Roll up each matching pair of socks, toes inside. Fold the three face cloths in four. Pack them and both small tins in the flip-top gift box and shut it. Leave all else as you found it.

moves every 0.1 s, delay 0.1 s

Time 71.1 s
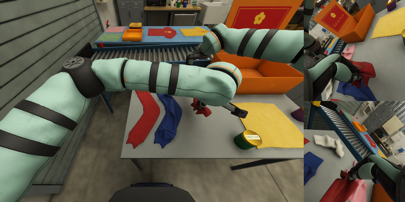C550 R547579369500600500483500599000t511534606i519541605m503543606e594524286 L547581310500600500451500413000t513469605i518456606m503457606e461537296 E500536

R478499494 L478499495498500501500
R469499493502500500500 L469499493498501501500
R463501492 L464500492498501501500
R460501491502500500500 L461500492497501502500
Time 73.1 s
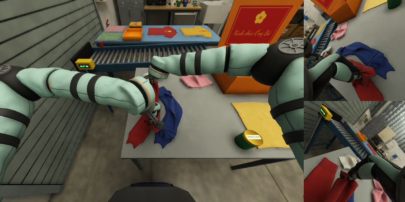C550 R499594361498599515483485597000t511534606i519541605m503543606e566529296 L500594300487597480448477418000t514468605i518457606m503460605e418543295 E500536

R493513499 L492512497498500501500
R492511499 L493511498
R492511499 L492511498499500501500
R492510499501500500500 L492511497
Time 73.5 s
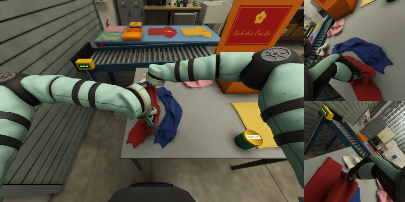C550 R496600361497599516483484597000t511534606i519541605m503543606e563533298 L496600299486597478448474418000t514468605i518457606m503460605e416547295 E500536

R491509498 L492510497499499501500
R492509498 L491509498
R492509499 L491509498
R491509499 L491509498501500499500
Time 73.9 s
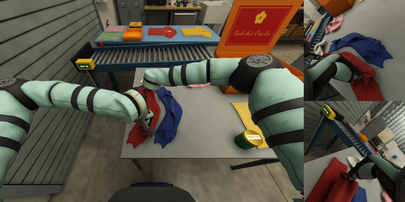C550 R492604361497599517483483597000t511534606i519541605m503543606e559537298 L493605299485596477449473418000t514468605i518457606m503460605e412550293 E500536

R490508499499500500500 L490509499502500499500
R489508499497500500500 L489509499504500498500
R490507499497499499500 L489508498505500497500
R491506499497499499500 L491506498505500497500
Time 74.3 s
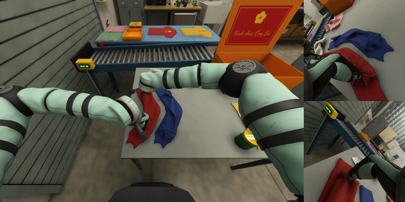C550 R487610361497599514483486598000t511534606i519541605m503543606e554541299 L488610299487597480448476418000t514468605i518457606m503460605e407554291 E500536

R494504499498500500500 L494504499504500498500
R497501499 L497501498
hold
R501498499500500500500 L501499499
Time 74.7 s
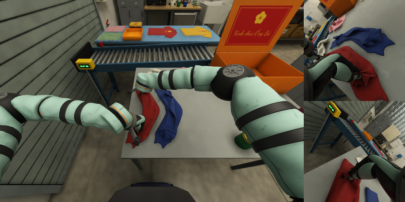C550 R485612361498599511483489598000t511534606i519541605m503543606e550543299 L485613298491598485448482417000t514468605i518457606m503460605e403557288 E500536

hold
hold
hold
hold
L502499499
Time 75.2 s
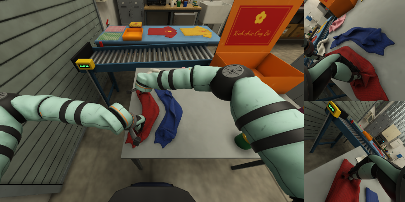C550 R484612361498599511483489598000t511534606i519541605m503543606e550543298 L485613298490598485448482417000t514468605i518457606m503460605e403557288 E500536

L502499500
hold
hold
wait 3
R501500499498500500500 L501500498503500498500
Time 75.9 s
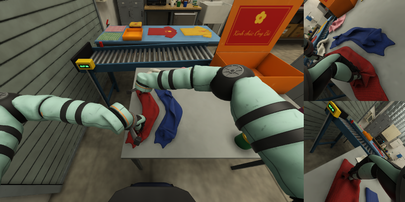C550 R484612361498599511483489598000t511534606i519541605m503543606e550543298 L485613299490598485448482417000t514468605i518457606m503460605e403557288 E500536

R501501499496500500500 L501501498506500496500
R501502499495500499500 L500502498507500496500
R501503500495500499500 L500502498507500496500
R501503500495500499500 L500502498507500496500
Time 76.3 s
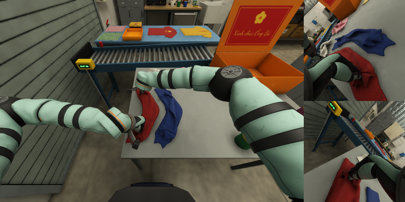C550 R484613361499600506483494598000t511534606i519541605m503543606e549544298 L485614299495600492447491416000t514468605i518457606m503460605e401560287 E500536

R501502499496500500500 L500503498506500496500
hold
hold
hold
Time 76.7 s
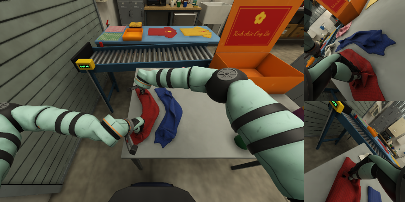C550 R485614361500600500483500598000t511534606i519541605m503543606e548545299 L485614299500600500447500415000t514468605i518457606m503460604e399564285 E500536

hold
R501500500t507541477i495476486m502487492 L500501498t504463478i496524486m501509494
R501500502t504520491i498493496m501500497 L499501497t501485493i499504498m500493500
R500499502t502493498i500513500m501514499 L499501496t499513499i500482500m500479501
R500499502t502482499i499519501m501519500 L499501496t499525500i500474500m500476501
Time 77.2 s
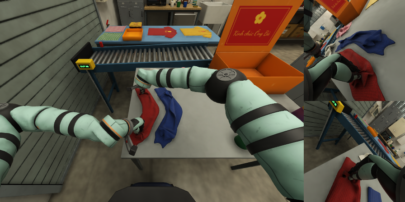C550 R484614362500600500483500598000t511534606i519543606m503545606e547546299 L485615298500600500447500415000t514467605i519454606m503456604e398564284 E500536

R500499503t503478499i499521499m501518500 L499500497t499529499i499474498m500478500
R500499502t501480498i499513499m500509500 L499499497t499518499i498478497m500481499
R501498501t501487498i500505500m500502500 L499500496i498485497m500486499
R501498502t500492498i500500501 L500499496t500501500m501490499
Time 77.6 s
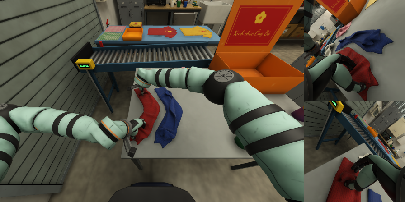C550 R484615363500600500483500598037t513514604i518564605m504564605e546546298 L484615297500600500447500415053t513493604i517426604m503428605e398564283 E500536

R500498502t499502501i500499500 L500498497t500499501i500503501m501495500
R500498501t499506502 L499499497t500498501i501507502m500499500
R501498502 L499499497i501507502m500501501
R501498502 L500499497i501505501m500503501
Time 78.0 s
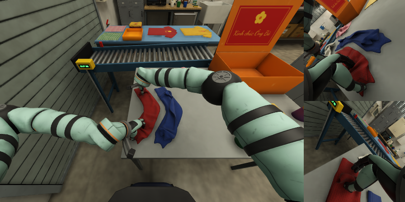C550 R484614364500600500483500598038t513512604i518563605m504563605e545547298 L484615296500600500447500415057t512493605i517425604m504422604e397564283 E500536

L500499496t500498500i500504501m500500501
L499499496t501486498i500510499m500505500
L499499497t502475495i500517498m500509499
L499499497t502474494i500518497m500511499
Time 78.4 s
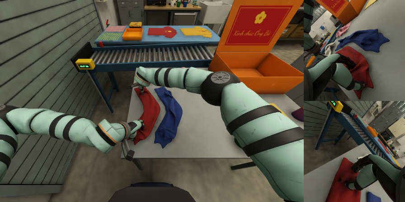C550 R484614365500600500483500598035t513515605i518563605m504563605e545547298 L483615295500600500447500415042t513484604i517433605m504426605e397564283 E500536

Lt501487497i500512498m500509499
Lt500499500i500505499m500506500
Lt499505503i500501501m500504501
Rt500501500 Lt499506503i500499501
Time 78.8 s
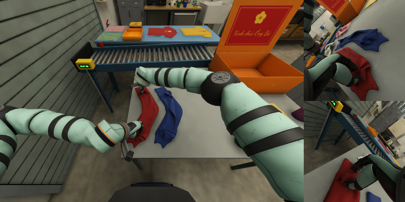C550 R484614365500600500483500598035t513515605i518563605m504563605e545547298 L483615295500600500447500415013t514467600i517447603m504437604e396564282 E500536

Lt499505502i500499501
Lm499502500
Lt500502501i500499501
Rt500501499 Lt500503501
R501493498 L501495500498500501500
R501487498 L500491501497500503500
R502482499 L500487502496500503500
